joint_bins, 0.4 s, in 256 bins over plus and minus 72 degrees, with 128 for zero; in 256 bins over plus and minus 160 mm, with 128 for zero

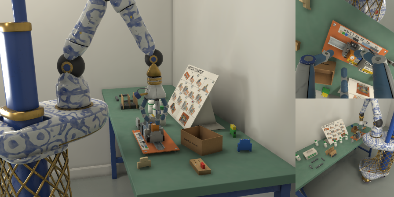R joints 51 22 0 131 -2 26 -102, 271 -272 121, -1 -2 -100, 61 79 -2, 57, tips 0 -40 147, 31 17 145, -30 15 144. Torso joints 548. Base. Camera -656 -1120 516, 70 67 -24, 69 -72 -2

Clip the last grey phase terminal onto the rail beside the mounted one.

90 116 118 138 134 130 207 111 128 128 128 128 129 128 128 129 129 128 128 128 128
